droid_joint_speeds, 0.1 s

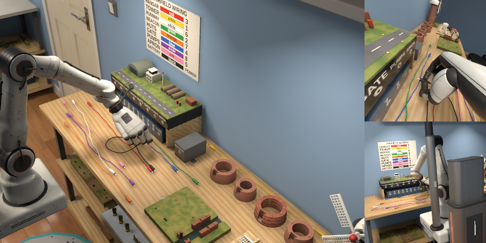R joints -10 10 122 -70 59 130, 593 -21 37, 36 -1 -93, -1 -100 1, 0, tips 25 52 155, 27 77 157, 9 64 89, -14 61 80, -31 59 72. Torso joints 408. Base. Camera -134 -1266 1181, 48 65 -59, 80 -60 0

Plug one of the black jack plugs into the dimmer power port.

[0.02, 0.37, -0.58, 0.22, 0.54, -0.60, 1.00, 0.000, 0.000, 0.000, 0.000, 0.000, 0.000, 0.000, 0.000, 0.000, 0.000, 0.000, 0.000, 0.000, 0.000, 0.000, 0.000, 0.000, 0.000, 0.00]
